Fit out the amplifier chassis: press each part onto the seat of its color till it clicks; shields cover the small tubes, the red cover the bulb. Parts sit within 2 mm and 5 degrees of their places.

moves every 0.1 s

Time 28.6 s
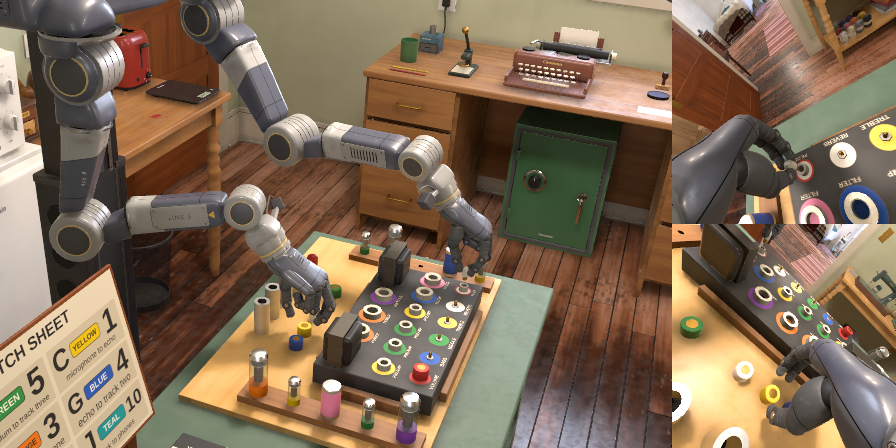C527 R497717576499600500597501476038t515520625i524574625m506573625r490540566l479539560e400683582 L574704604500600501403499523005t515463624i523441625m506445625r490458557l478458551e491665653

hold
L503504498
hold
hold
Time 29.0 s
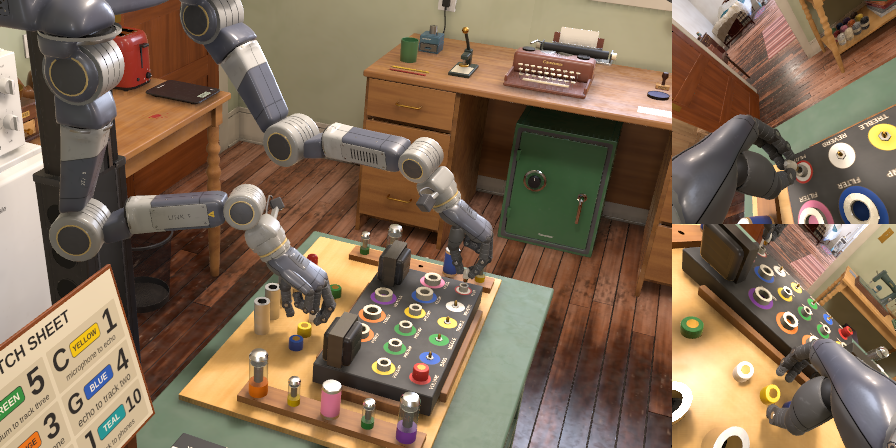C527 R497716577500600500597501476038t515520625i524574625m506573625r490540566l479539560e400683582 L574705604500600500403500524005t515463624i523441625m506445625r490458556l478458551e490665654

L504506498
L503509499
L503512499
L503513498
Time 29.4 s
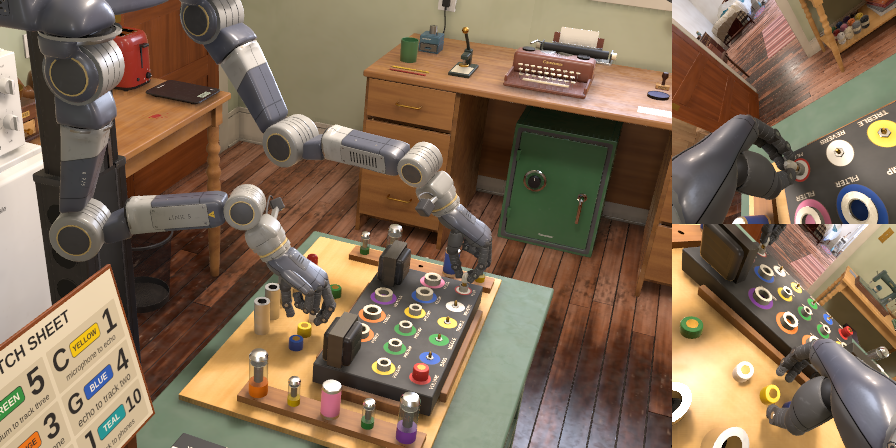C527 R497716577500600500597501476038t515520625i524574625m506573625r490540566l479539560e400683582 L574708604500600500403500524005t515463624i523441625m506445625r490458556l478458551e490665654

L504511498
L504509498
L504506498
hold
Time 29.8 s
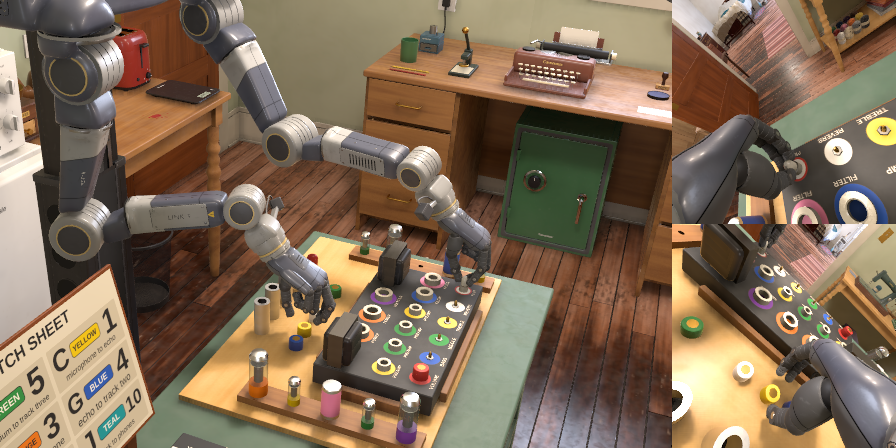C527 R497716577500600500597501476038t515520625i524574625m506573625r490540566l479539560e400683582 L574709604500600500403500524005t515463624i523442625m506445625r490458556l478458551e490666654

hold
Lt501492498i499505499m500502500r500499500
L504505498t500497499i500502500m500501500
L504504498t500501500i500499500m500499500r500501500
L504503498t500502500i500498500m500498500r500501500
L504499498t500503500i500496500m500496500
L504495498
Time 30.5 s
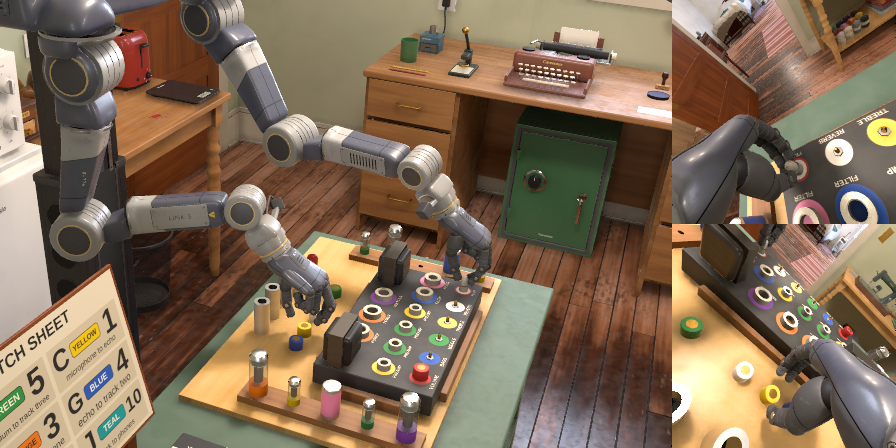C527 R497716576500600500597501476038t515520625i524574625m506573625r490540566l479539560e400683582 L574708604500600500403500524011t514467624i524438625m506442625r490458556l478458551e490665654

L504494497i500499500m500497500
L503496497t501495500i500504500m500503500r500501510l501503508
L502499498i500505500
L501503499i500505500
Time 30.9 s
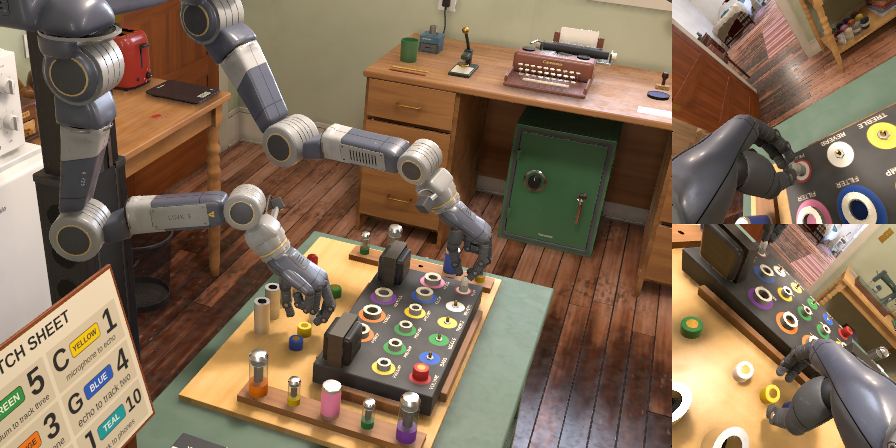C527 R497716577500600500597501476038t515520625i524574625m506573625r490540566l479539560e400683582 L574705604500600500403500524005t515463624i524441625m506444625r490460565l479461558e490665654

Lt500496499r500500502
Lt501488496i499506498m500505498r500500498l500499499
L504504498t500497499i500502499m500501499r500501500l500499500
L504506498t501493498i499504499m500503499r500500498l500499499
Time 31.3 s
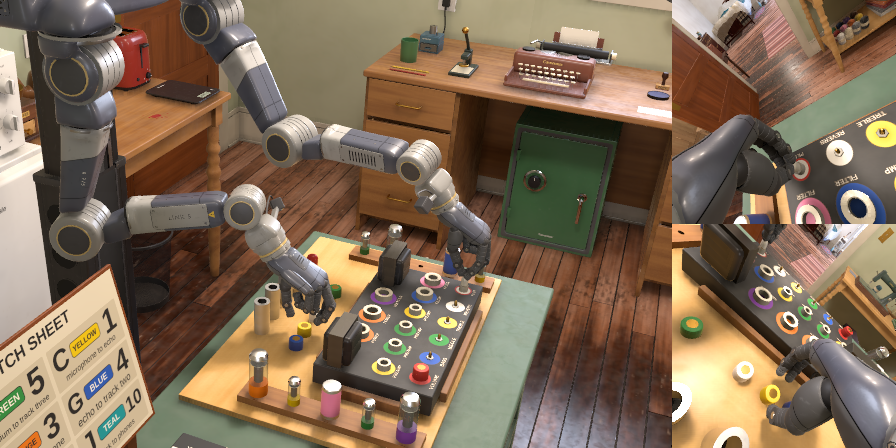C527 R497716577500600500597501476038t515520625i524574625m506573625r490540566l479539560e400683582 L573706604500600500403500524000t516457623i523446624m506446624r490460565l479461559e490666654

L503510499t499506502i500499501m500498501r500500501l500500501
L501514500t500505501i500498501
L500519501t500500499i500500499m500499501
L500522501t501495498i500502499m500500501r500500497l501500497
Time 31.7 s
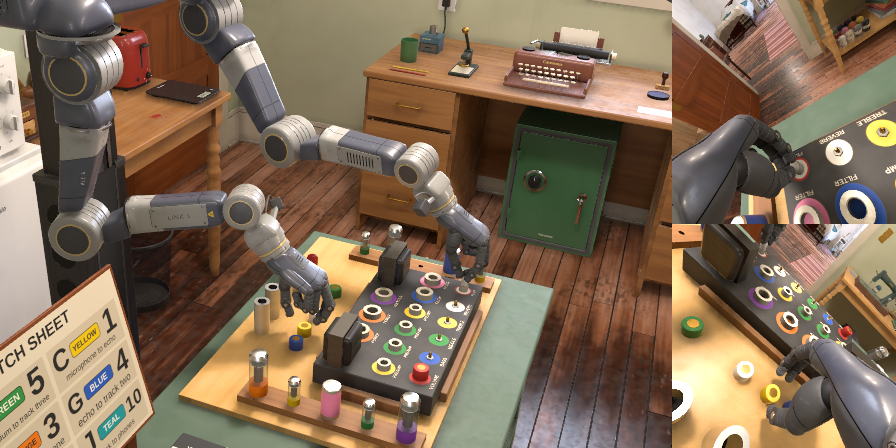C527 R497716577500600500597500476038t515520625i524574625m506573625r490540566l479539560e400683582 L573707604502600499403502524000t515460623i524444624m506449623r490460566l478461559e489666654

L499524501t501493498i499503499m500499501
L498526502t500496499i499502500
L498526502r500499497l500499498
Lr500499498
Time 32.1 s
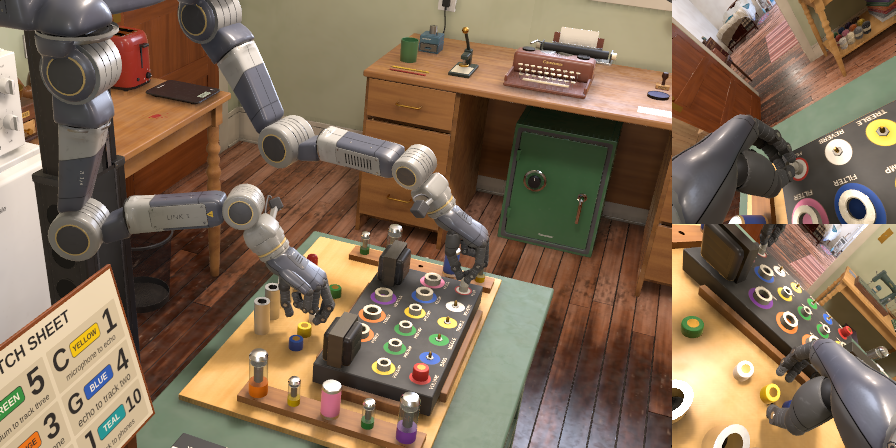C527 R497716577500600500597500476038t515520625i524574625m506573625r490540566l479539560e401683582 L573708604503600498403504524000t515459623i524444624m505449623r490459561l479460555e489667655

Lm501498501
hold
L499524501t500497499m500499501
L502516500t500499500i500501500
L504508498t500501500i500499500m500499500
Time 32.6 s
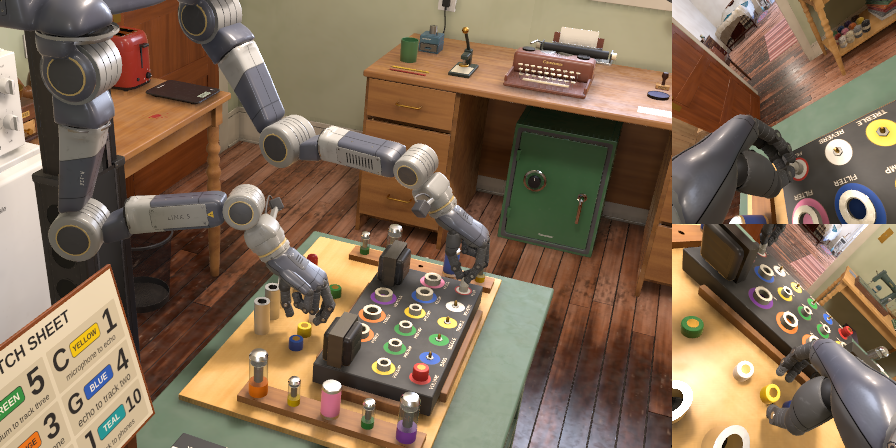C527 R497716577500600500597500476038t515520625i524574625m506573625r490540566l479539560e401683582 L573708604502600499403502524000t515460623i524445624m505449623r490459561l479460555e489666654

L506503497t500502500i500497500m500498500
L506500497t500503500i500495500m500496500
Lt500503500i500494501m500494501
L504503498t500506500i500496501m500491502r500500502l500500502
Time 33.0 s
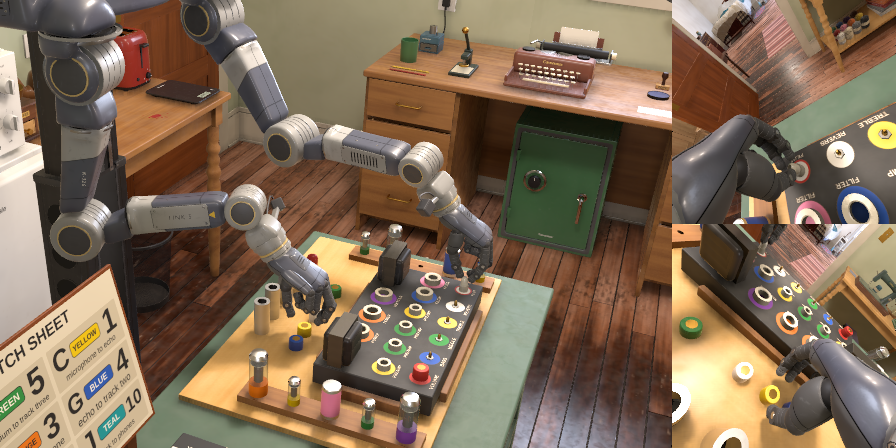C527 R497716576499600500597501476038t515520625i524574625m506573625r490540566l479539560e400683582 L574707604500600500403500524007t515464624i524440625m505444623r490459561l479460555e490665654

L503507498i500497501
L503510498t500497501i500502501m501501502r500501505l500501504
L504509498t500496501i500504500m501503501
L504508498i500506500m501504501
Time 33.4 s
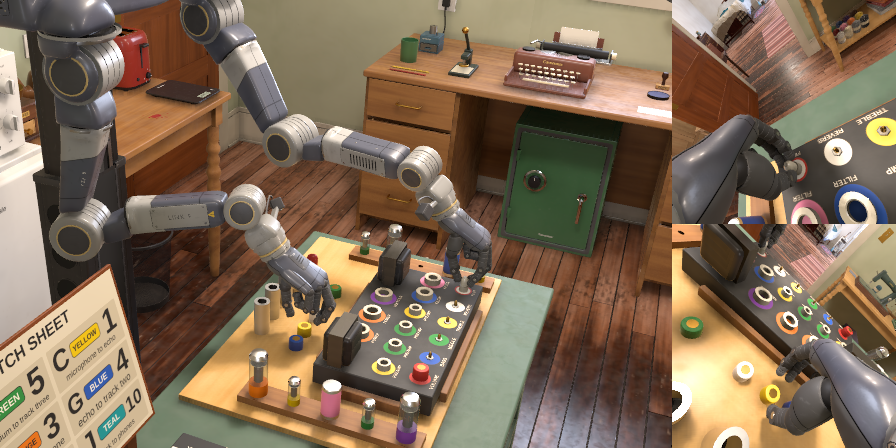C527 R497716577500600500597501476038t515520625i524574625m506573625r490540566l479539560e400683582 L574709604500600500403500524009t515465625i524441626m506442625r490460566l478461559e490665654

Lt500500499i500506500m500505500
L504506498i500501500m500506500
Lt501492498i499503498m500502498r500500499
L504506498t502485496i498505497m499503497r500500497l501500498
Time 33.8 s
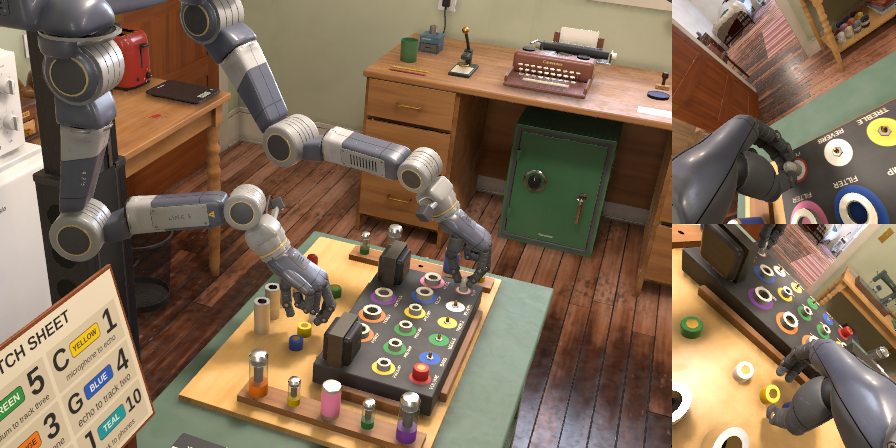C527 R497716577500600500597501476038t515520625i524574625m506573625r490540566l479539560e400683582 L574710604500600500403500524007t515466624i524443625m507445625r490460566l478461559e490665654

Lt502481494i498507497m499505496
L504506498r500500497l501500497
Lm500506497r500500497
L505504498r500500497l500500498
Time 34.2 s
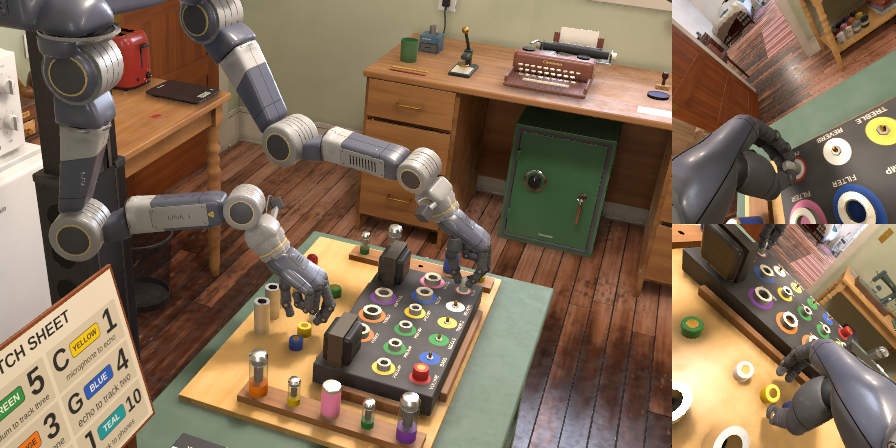C527 R497716577500600500597501476038t515520625i524574625m506573625r490540566l479539560e400683582 L574710604500600500403500524005t514464624i523443625m506445625r490460562l479461556e490665654

L505503498r500500497l500500498
L505502498
L504501498r500499497l500499498
L504499498
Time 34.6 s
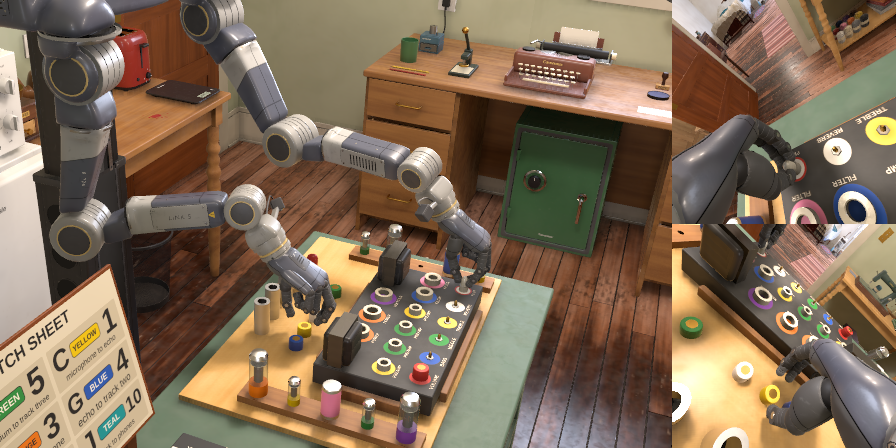C527 R497716576500600500597501476038t515520625i524574625m506573625r490540566l479539560e400683582 L574710604500600500403500524005t514464624i524443625m506444625r490460559l479460554e490665654

Lt502484495i499508497l500499498
hold
Lr500499499l500499498
hold
Lt501488496i498506498m500505498
L505501497t500496499i499502499m500502499l500500501
Lt500501500i500499500m500499500r500501501l500501501
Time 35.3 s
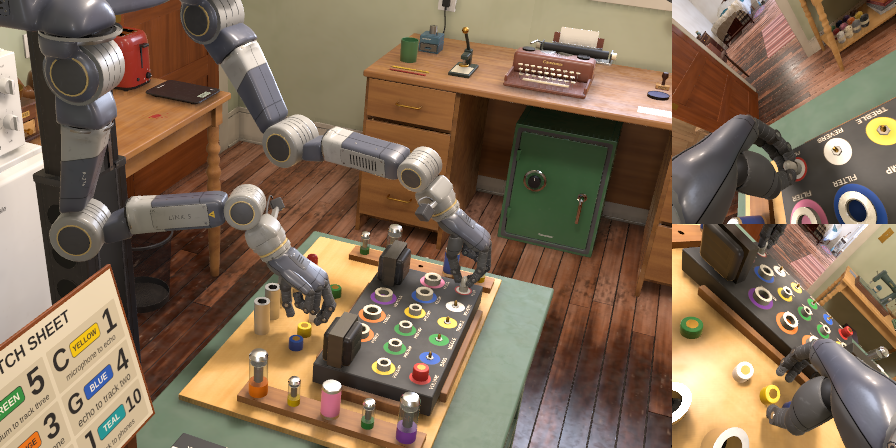C527 R497716577500600500597501476038t515520625i524574625m506573625r490540566l479539560e400683582 L574709604500600500403500524006t515464625i524442625m506444625r490459557l478458551e490666654

R501506499 L504502498t500502500i500498500m500498500
R502510499 Lt500502499i500496500m500496500
R502514499 L503497498t500503499i500495500m500495500
R501517500t500505500i500496500m500496500 L501489499500501500500i500497500r500500502l500500502
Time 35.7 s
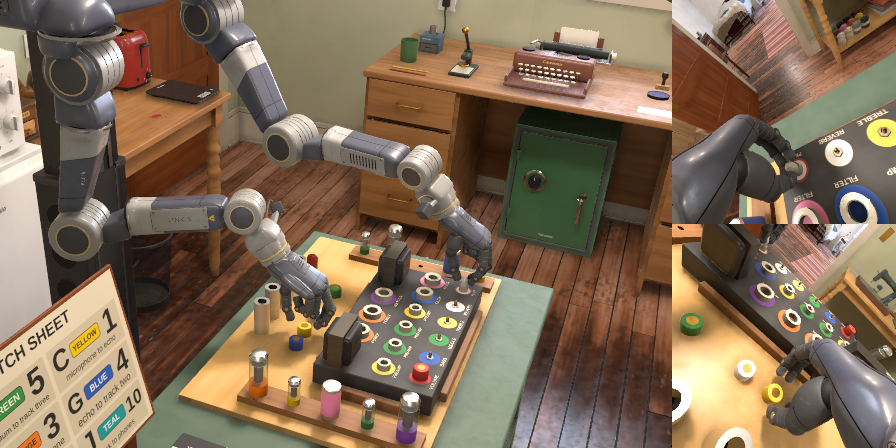C527 R497719576500600500597500477038t515520625i524574625m506573625r490540566l479539560e400683582 L574708604500600500403500524012t514467624i524440625m506441625r491460558l478459552e490665654

R501514500t500506500i500495500m500495500 L491480503500502500500t501510500i500490500m500489500
R501510500t500506500i500495500m500495500 L478475509501503501500t501510500i500490500m500489500r499499504l501501505
R501507500t500505500i500495500m500495500 L466477513501504501500r499500504l500500503
Rt500504500i500495500m500495500 L458484516500505501500r500500504l500500503
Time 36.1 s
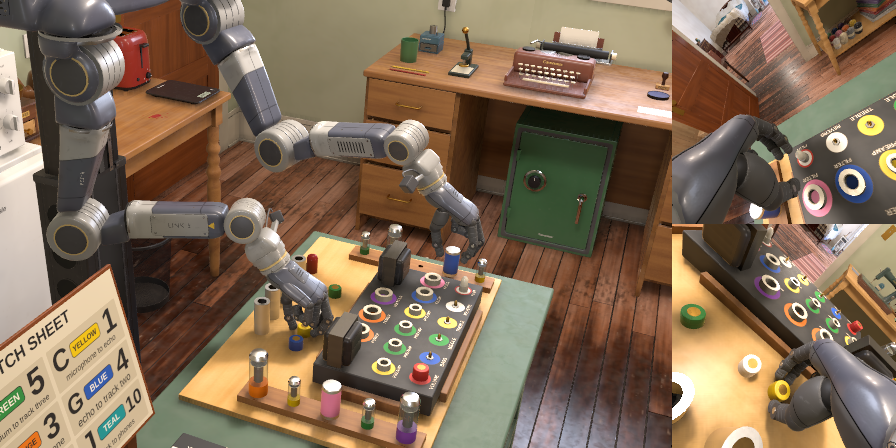C527 R497723576499600500597501476026t515527625i524568625m506567625r490540566l479539560e399683582 L565696608501600500404501528034t515477624i524428625m506429625r490459562l478460556e484671657

Rt500504500i500495500m500495500 L453491517500505501500r500500502l500500502
Rt499500500i500495500m500499500 L452496518501504501500m500499500r500500502
R502497499i500497500m500501500 L452500518501504501500r500500502
R504489499t500507498i499498499m500497498r500500499l500500499 L452503518500505501500l501500501
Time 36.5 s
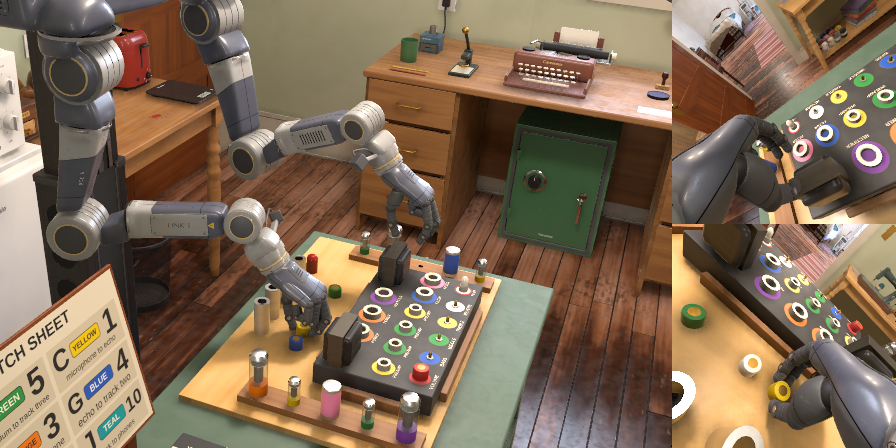C527 R497722577500600500597501477022t515526625i524563626m506565626r490540566l479539560e399683582 L543693616501600500406501534036t515479624i524428625m506428625r490460565l478460558e469679666

R513478499t502514497i499497499m500494498r500500497l500500497 L452505518500505501500
R523471500t502510498i499498499m500495499l501500497 L452507518501504501500l500501501
R534472500t501510498i499496499m500495499r500500497 L452511518501504501500l500501501
R542477499t500510497i499495498m500494498r500500497l501501498 L453514518500505501500
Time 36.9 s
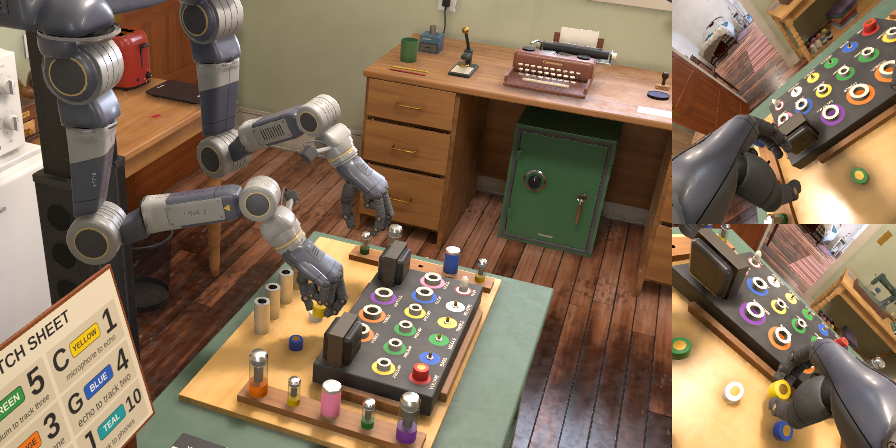C527 R506710576500600500597500476020t516529625i524564626m506565626r490540563l479539557e411683579 L521695625501600500409501540036t515479624i524428625m506427625r490459566l478461559e450683677

R546483499i499494498l500500498 L455518518500505501500
R548486499r500500497l500500498 L458523516501504501500
R549490499t501512497r500500497l500500498 L467528512501504501500
R550493499t501513496m500493497l500501498 L477530508500504501500
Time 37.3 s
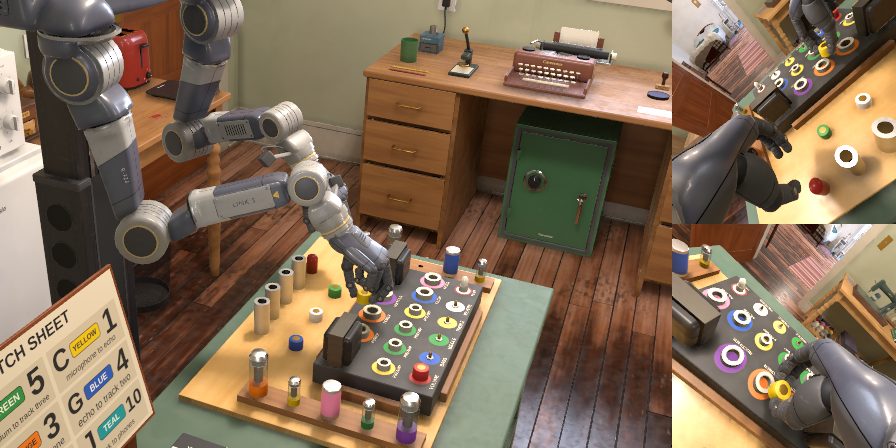C527 R526703576499600500597501476020t515529624i523564625m506564625r490540560l479540554e433679576 L502704632501600500411501546036t515479624i524428625m506427625r490459566l479461560e429680691

R552495499t501514496i499493498r500501497l500501498 L489526504
R552498499l500501498 L498519501
R552502498 L501511499
R552506498r499501499l500501499
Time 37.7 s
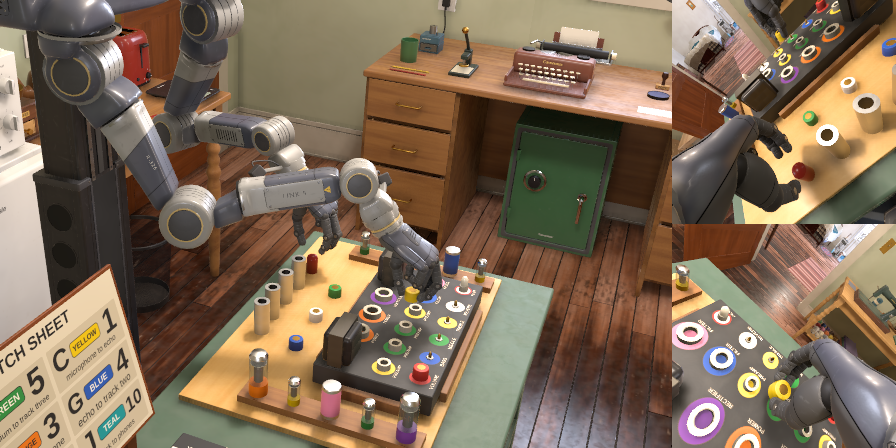C527 R548701575499600501597501476019t516529624i524563625m506564625r490541557l478541552e452669574 L499711634500600500412500548036t515479624i524428625m506427625r490459566l479461560e424678694

R546510499
R537515499
R525516499499500498500r500502499
R514514499
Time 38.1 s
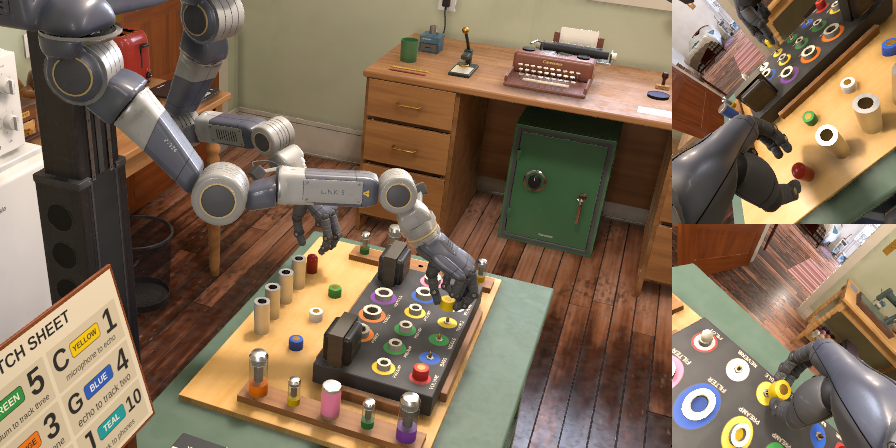C527 R562704575499600500597501476019t516529624i524563625m506564625r490542556l478542551e464659575 L499711634500600500412500548036t515479624i524428625m506427625r490459566l479461560e424678694

R507512499
R505507499500500500500
hold
hold
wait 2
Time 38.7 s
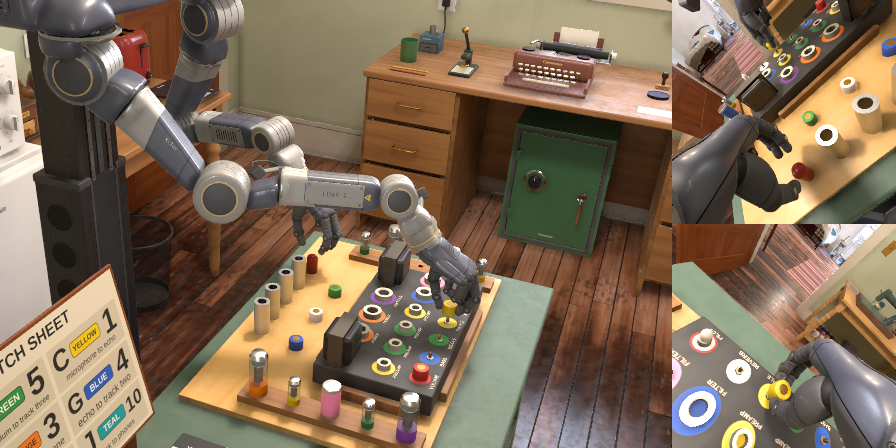C527 R563707575500600500597500476019t516529624i524563625m506564625r490543556l478542551e464659575 L499711634500600500412500548036t515479624i524428625m506427625r490459566l479461560e424678694

hold
R505503499
hold
R505503499
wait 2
R505505499
R504508499
R504513499
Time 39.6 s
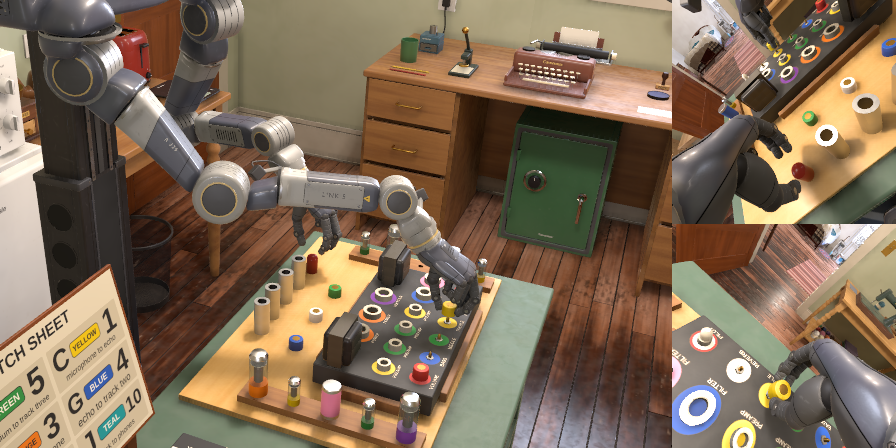C527 R562708575500600500597500476019t516529624i524563625m506564625r490543556l478542551e464659575 L499711634500600500412500548036t515479624i524428625m506427625r490459566l479461560e424678694

R505516499500500501500
R505514499
R505511499
R504509499
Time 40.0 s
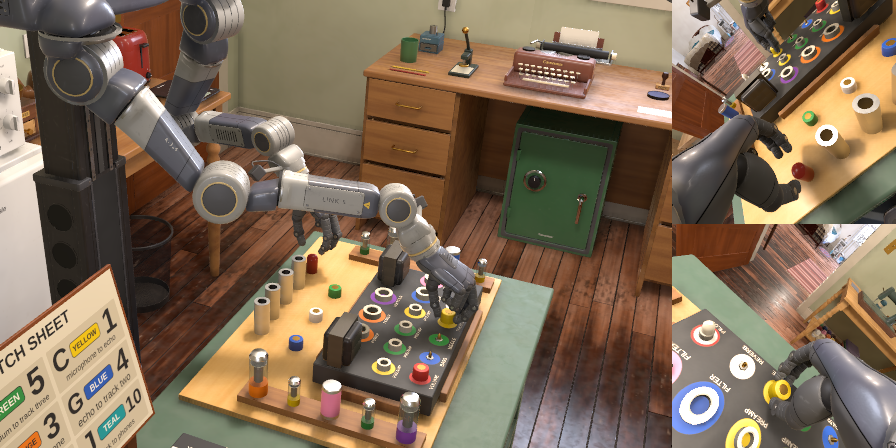C527 R562711575500600500597500476019t516529624i524563625m506564625r490543556l478542551e464659575 L499711634500600500412500548036t515479624i524428625m506427625r490459566l479461560e424678694

R504507499
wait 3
Rt500510497i500495499m499494498
R505505499t500503499i500498499m500498499
Rt500499500i500501500m500501500
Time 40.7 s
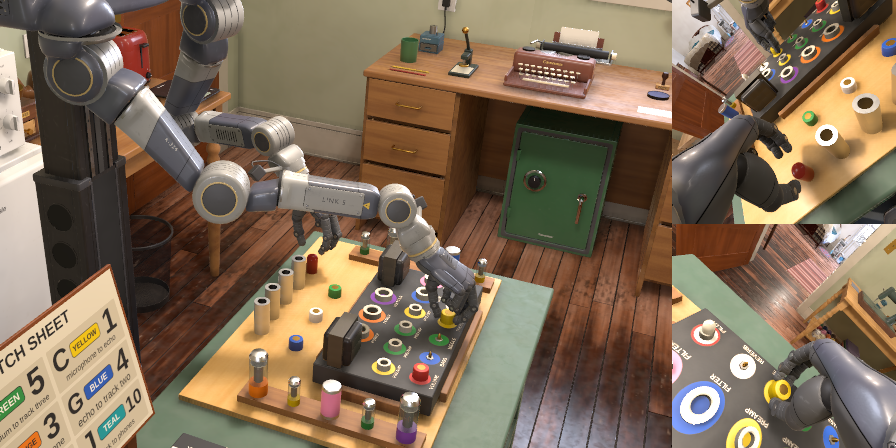C527 R562711575500600500597500476020t515529624i524564625m506565625r490543556l478542551e464659575 L499711634500600500412500548036t515479624i524428625m506427625r490459566l479461560e424678694

R504503499t500498500i499502500m501502500
R505498499t500497500i500504500m500503500
R505494499t500497500i500503500m500503500
R506492499500500501500
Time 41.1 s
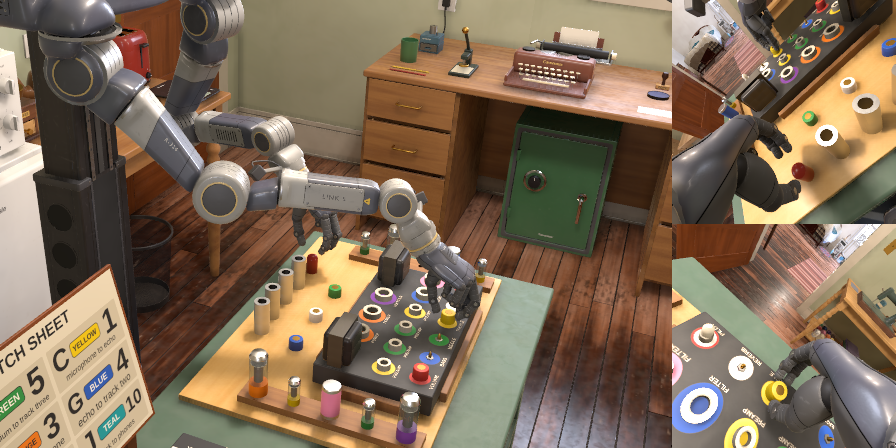C527 R562709575499600500597501476027t515525624i524568625m506568625r490543556l478542551e464659575 L499711633500600500412500548036t515479624i524428625m506427625r490459566l479461560e424678694

R506494499t500505500i500496500m500495500r500497510l501497508
R506498499500500501500t500512500i500489500m500488500
Rt501512497i499495499m500494498r500498507
Rt500501500i500498500m500498500r500500503
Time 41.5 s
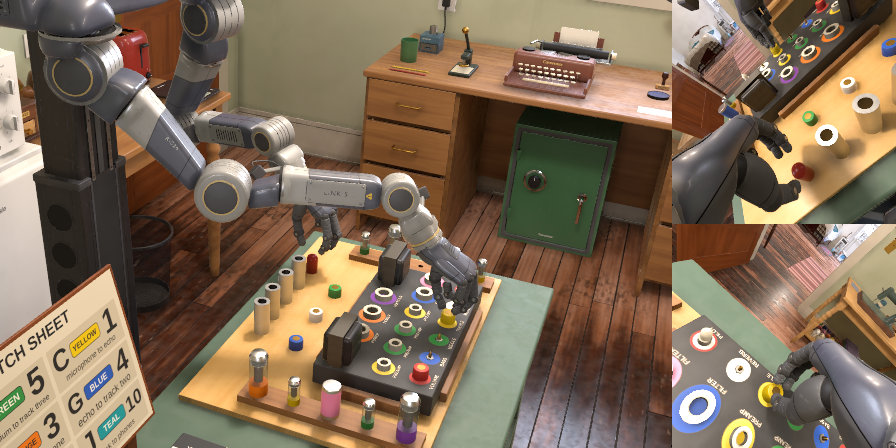C527 R562706575498600500597502476010t516535624i524560625m506560625r490540565l479539559e465658575 L499711634500600500412500548036t515479624i524428625m506427625r490459566l479461560e424678694

R505505499t499501500i500497500m500497500
R505506499t499498502i500497501m500497501
R505507499t500502501i500496500m500496500
R504511499t501508498i499496499m500496499
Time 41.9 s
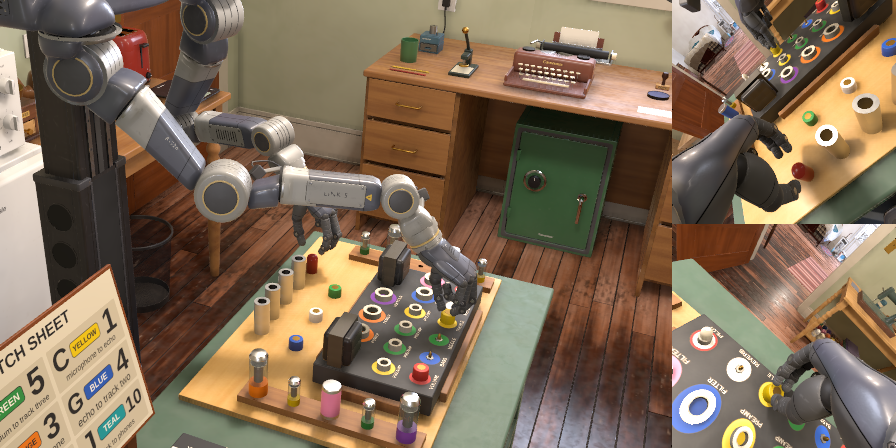C527 R563707575499600500597501476007t515535625i524557625m506557625r490540566l479539559e465658575 L499711634500600500412500548036t515479624i524428625m506427625r490459566l479461560e424678694

R502516499t502516494i499492497m499492496r500500498l500501498
R500520499t501516494i499492497m499492497r500500497
R499523498t501513496i499492498m500496499l501500497
R499527497t502512496i498490497r500500497l501501498
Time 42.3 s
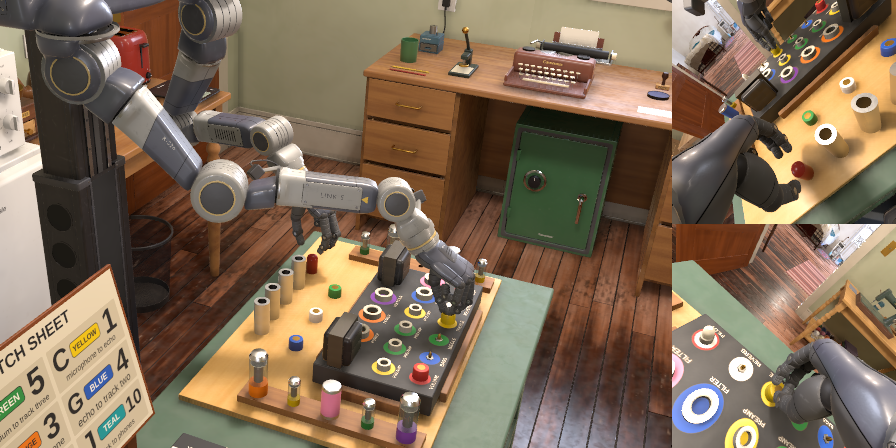C527 R562708575501600500597499476000t514539623i525558626m506549622r490540563l479539557e464659575 L498711634500600500412500548036t515479624i524428625m506427625r490459566l479461560e424678694

R499529497i498491497r500500497l501501498
Rt502508498i498493498m500501501r500500497l500500498
R499530497500500505500t502505499i498495498m500503501r500500497l500500498
Rt502503500l500500498
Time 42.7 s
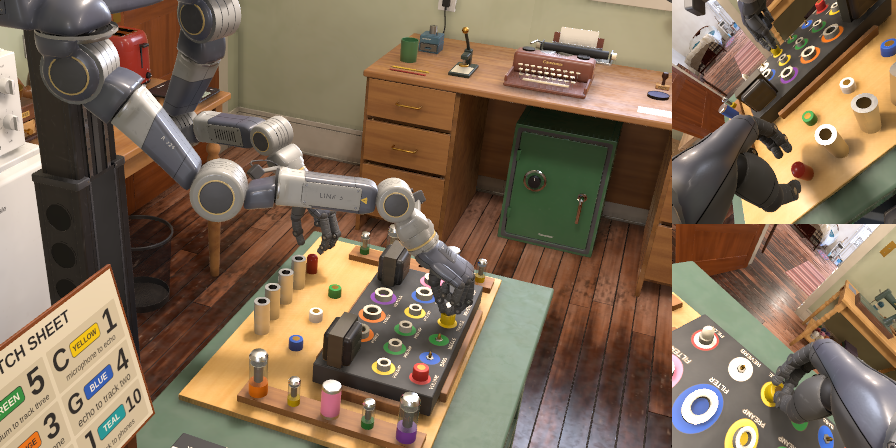C527 R562708575501600500597499476000t513539623i524558626m506550622r490540560l479540554e464659575 L499711634500600500412500548036t515479624i524428625m506427625r490459566l479461560e424678694

Rt502501500i499496499m500504502r500501498l500501498 L504503499
R498529497l500501499 L504504499
R500523497t502503500r499502499 L503508499
R502514498t502503499 L502512499t500497500i500504500m500504500
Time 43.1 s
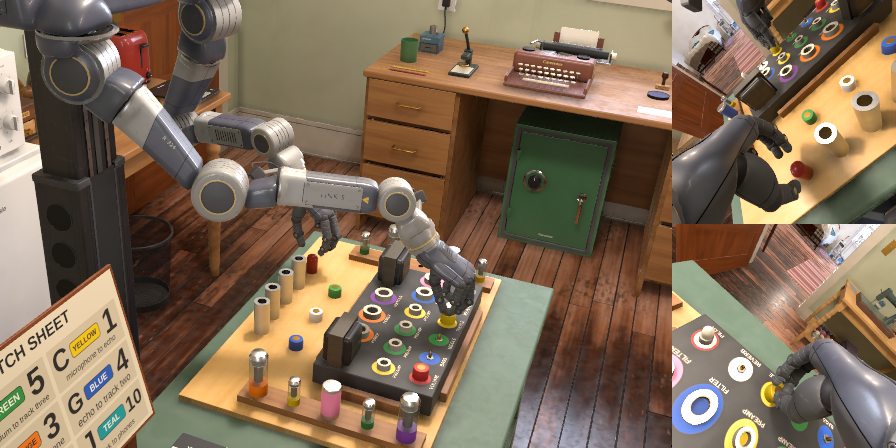C527 R562708575500600500597500476001t513539623i524558626m506551623r490542558l478541553e465659575 L499713634500600500412500548036t515479624i524428625m506427625r490459566l479461560e424678694

R503503498500500503500t502501500i499498499m500505502r500500502l501500502 L502517499t500496500i500505500
R501492498t502497500i499501499m500507502r501497503l501499504 L501521499m500504500
R486483497t501486501i500511500m500515501r500498506l500499503 L499518500t500497500i500505500m500504500
R469481496t500481501i500517501m501518501 L499512500t500497500i500505500m500504500
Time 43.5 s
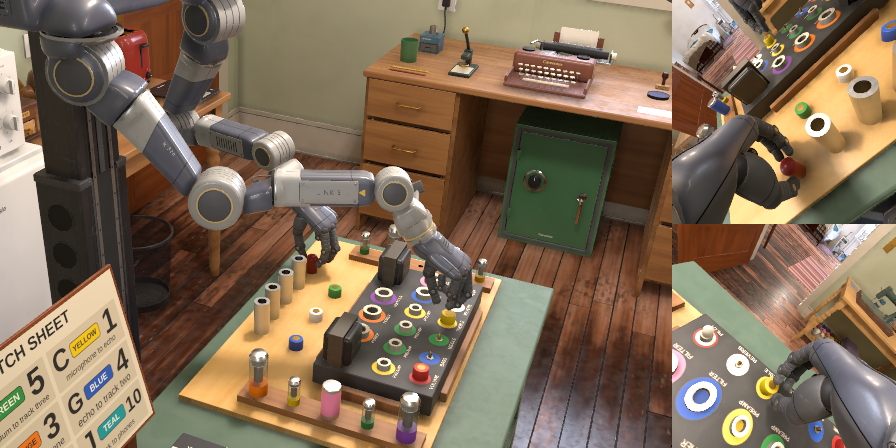C527 R557702574498600500597502476016t515532624i524563625m506563625r490540563l479540556e462662574 L499720634500600500412500548026t515474624i524434625m506433625r490459566l479461560e422677695

R458486494l500500502 L500507500i500505500m500504500
R453492492500500500500i500507500m500507500r500500502 L501505499t500497500i500505500m500504500
R452497491r500500502 Lt500497500i500505500m500504500
R452500491l500500501 Lt500497500i500505500m500504500
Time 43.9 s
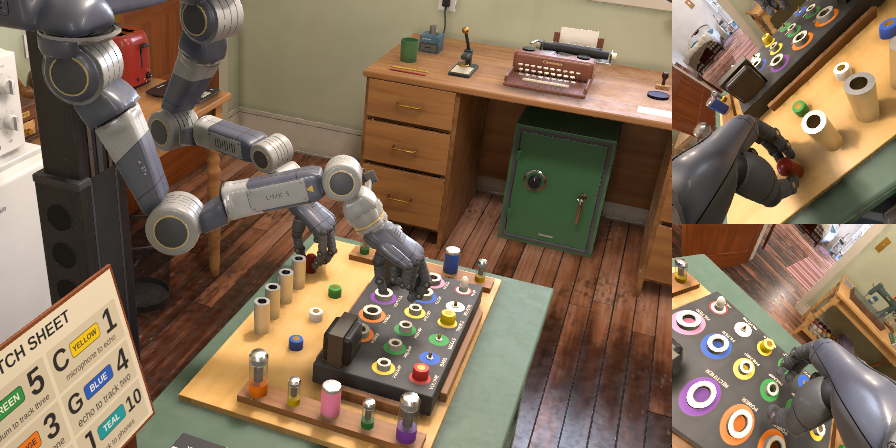C527 R538698572499600500597501476038t515520624i524573626m506573625r490540565l478540558e444674574 L499720634500600500412500548019t515472624i524439626m506437625r490459566l479461560e422677695

R452503492l500500501 L503496500t500501500i499500500m500505500
R451506492500500500500 L503487500t500497499i499502499m500501499
R451510492l500499501 L506474498t501491498i499504499m500502499r500500499l500500498
R452513492 L511464496t501488497i499505498m500502498r500500497l501500497
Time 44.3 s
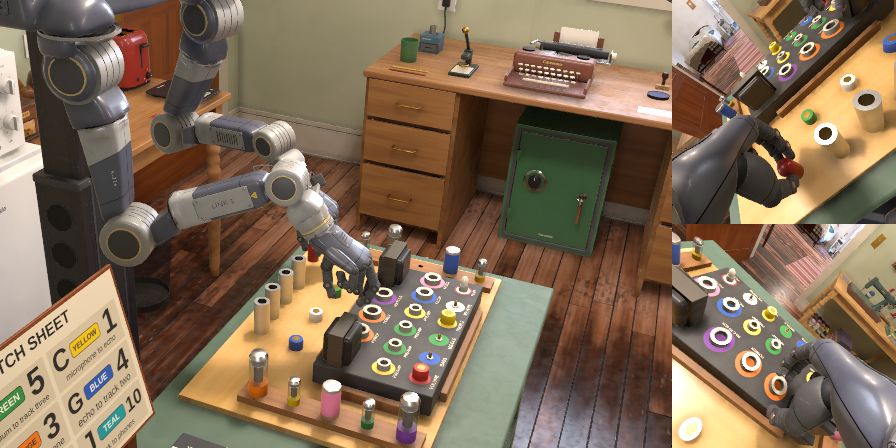C527 R512701569500600500597500476038t515520624i524573626m506574625r490540566l478539559e424682576 L500711633500600500412500548018t515472624i524440626m506439625r490460565l478461559e424678694

R454518492 L520462492
R458523492l501500501 L528464489t500490498i499506498m500504498r500500497l501499497
R469528494 L535470487r500500497
R480531497 L540476485m500505499l501500498
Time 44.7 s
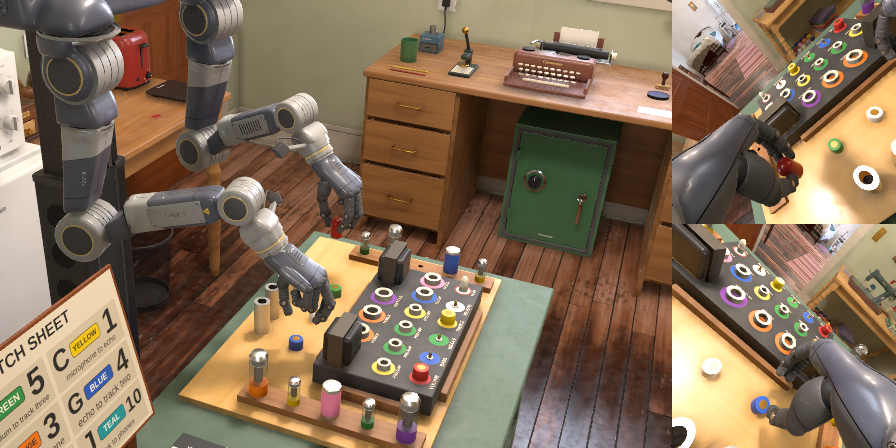C527 R495710566500600500597500476038t515520624i524573626m506574625r490540566l479539560e404683582 L513695628500600500412500548017t515471624i524440625m507439625r490460561l479460555e440683683

R491526498500500500500 L543483483t501490497i499507498r500500497l500500498
R498518499 L546488482t501489497l500500498
R501511499 L547492481m499505498r500499497l500500498
L547495481t501488497l500499498
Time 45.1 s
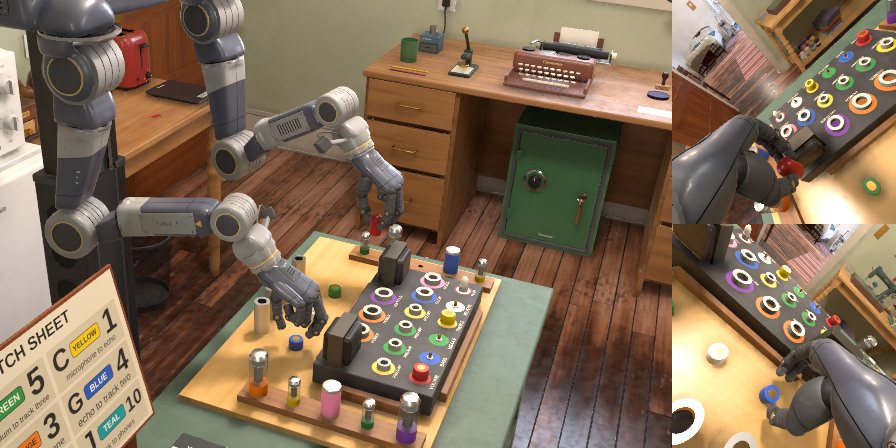C527 R494716566500600500597500476038t515520624i524573626m506574625r490540566l479539560e399683583 L533689620499600500412499548016t515471624i524440625m506439625r490459558l479460553e461682671

L548498481t501486496i498507498m499506497r500499498
L548502482i498508498
L549505482r499499499l500499499
L549508481
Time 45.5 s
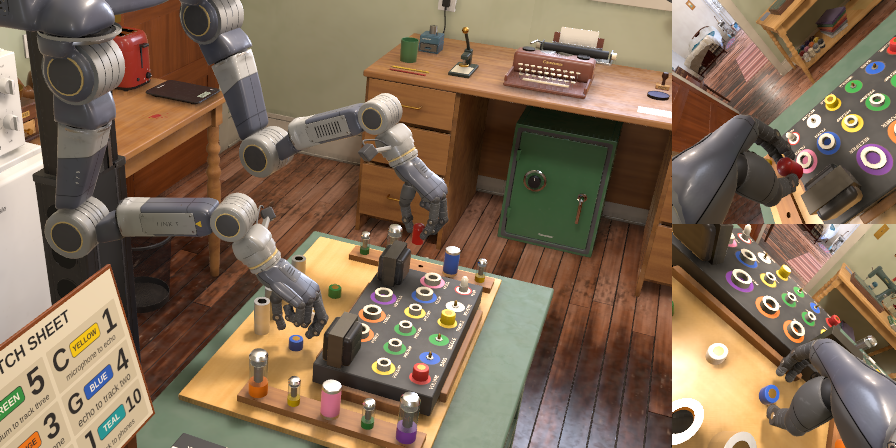C527 R493716566500600500597500476038t515520624i524573626m506574625r490540566l479539560e399683583 L553689612499600500412499548016t515471624i524440626m506439625r490458557l478459551e477676663

L548511480
L547515481i499508497r500499499
L541518484
L533520487
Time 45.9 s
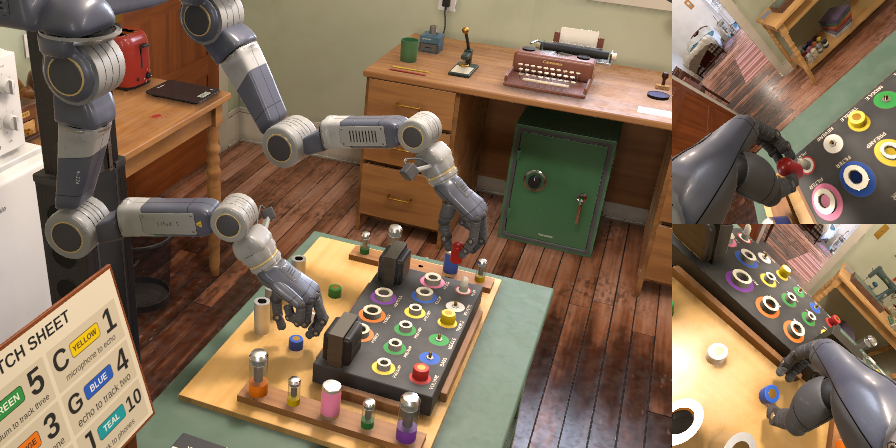C527 R494716566500600500597500476038t515520624i524573626m506574625r490540566l479539560e399683583 L571695605499600501412499548016t515471624i524441626m506439625r490457556l478459551e489667657

L521518492
L512515496
L506510497
L504505498
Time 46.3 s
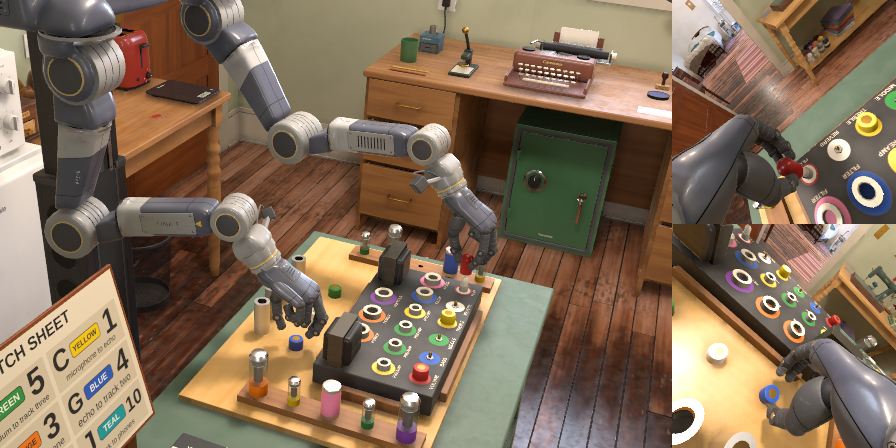C527 R493716566500600500597500476038t515520624i524573626m506574625r490540566l479539560e398683584 L574699604500600500412500548016t515471624i524441626m506439625r490457556l478459551e492664655

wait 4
R502503500
hold
R502503500
hold
hold
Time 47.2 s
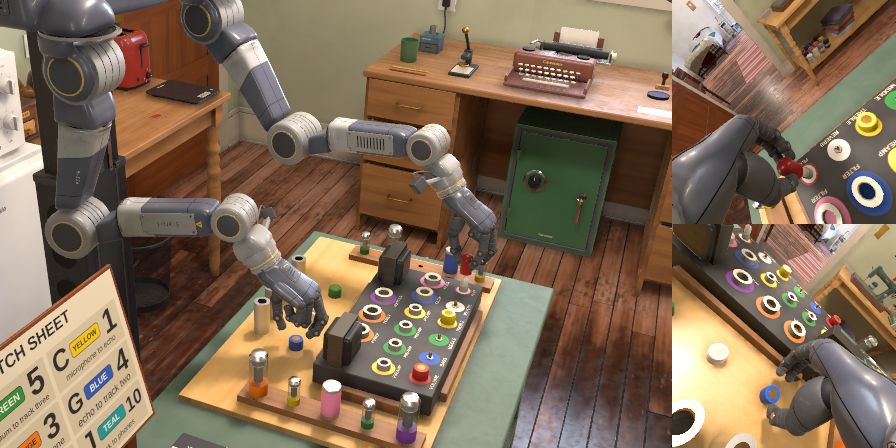C527 R494717566500600500597500476038t515520624i524573626m506574625r490540566l479539560e399683583 L574699604500600500412500548016t515471624i524441626m506439625r490457556l478459551e492665655

L504505498498500500500
L505508497497500500500
L505511497497500500500
L504513498
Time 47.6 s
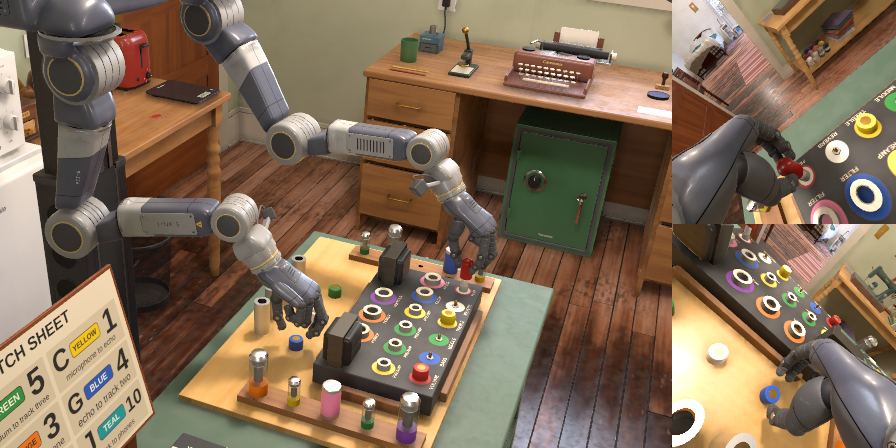C527 R494716566500600500597500476038t515520624i524573626m506574625r490540566l479539560e399683583 L574702603500600496412502548016t515471624i524441626m506439625r490457556l478459551e491665656

L504517499
L504518498
L504517498
L504515498
